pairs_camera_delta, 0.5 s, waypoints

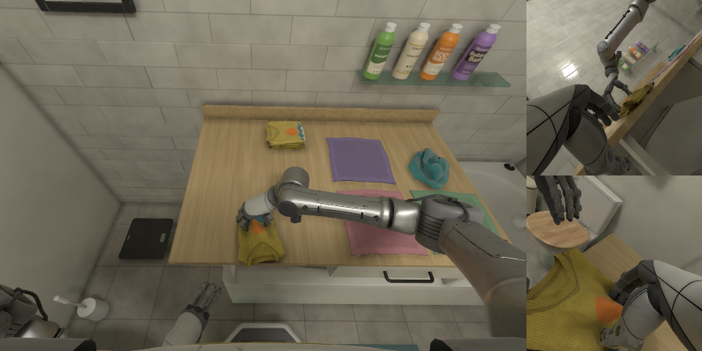R -24 167 789, -1 61 79, -100 6 -7, 48, tips 13 18 134, 25 83 135, 6 81 135, -11 77 131. L -150 354 662, 17 -14 98, -42 89 19, 59, tips 12 -13 134, 25 -88 135, 7 -89 135, -12 -89 131. Base. Head 0 52. Camera 1610, 2 -61 -79

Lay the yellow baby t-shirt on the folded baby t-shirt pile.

R: position x=-2 y=+17 z=-12 rotation rx=-0.4 ry=+10.9 rz=+14.2 grip=-1 thumb thumb_x=-1 thumb_y=+1 thumb_z=+0 index index_x=+0 index_y=+0 index_z=+0 middle middle_x=+0 middle_y=-1 middle_z=+0 ring ring_x=+0 ring_y=-1 ring_z=+0 | L: position x=+0 y=+0 z=+0 grip=+1 thumb thumb_x=+0 thumb_y=+0 thumb_z=+0 index index_x=+0 index_y=+0 index_z=+0 middle middle_x=+0 middle_y=+0 middle_z=+0 ring ring_x=+0 ring_y=+1 ring_z=+0
